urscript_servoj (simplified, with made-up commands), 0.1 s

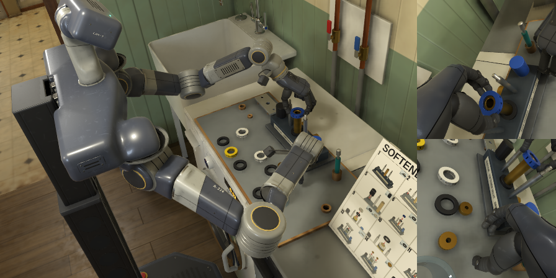R joints 51 74 -94 85 93 -52 -31, 529 -152 897, 0 0 -100, 51 86 0, 51, tips 15 14 125, 24 80 126, 6 80 126, -10 40 66, -22 39 59. L joints 9 65 -46 70 47 -79 -1, 614 4 1005, 0 0 -100, -76 65 0, 40, tips 15 -19 124, 24 -74 125, 6 -74 125, -10 -43 56, -22 -42 51. Torso joints 589. Base. Camera 44 -940 1839, 20 74 -64, 92 -37 -15
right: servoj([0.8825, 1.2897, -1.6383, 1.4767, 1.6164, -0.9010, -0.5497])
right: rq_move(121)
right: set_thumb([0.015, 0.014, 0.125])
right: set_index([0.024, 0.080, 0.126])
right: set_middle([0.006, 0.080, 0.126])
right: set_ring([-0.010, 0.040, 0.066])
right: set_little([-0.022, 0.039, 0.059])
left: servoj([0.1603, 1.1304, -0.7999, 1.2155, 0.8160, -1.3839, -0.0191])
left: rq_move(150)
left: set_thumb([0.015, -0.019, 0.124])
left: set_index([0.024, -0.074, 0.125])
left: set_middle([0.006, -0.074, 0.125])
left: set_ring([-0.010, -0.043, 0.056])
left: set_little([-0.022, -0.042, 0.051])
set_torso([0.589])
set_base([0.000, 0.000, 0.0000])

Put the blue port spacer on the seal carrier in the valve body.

right: servoj([0.8822, 1.2980, -1.6398, 1.5050, 1.6027, -0.8992, -0.5141])
right: set_thumb([0.015, 0.013, 0.125])
right: set_index([0.024, 0.079, 0.126])
right: set_middle([0.006, 0.079, 0.125])
left: servoj([0.1633, 1.1101, -0.8053, 1.2153, 0.8070, -1.3666, -0.0251])
left: rq_move(190)
left: set_thumb([0.016, -0.028, 0.123])
left: set_index([0.023, -0.069, 0.125])
left: set_middle([0.006, -0.070, 0.124])
set_base([0.000, 0.000, -0.0001])
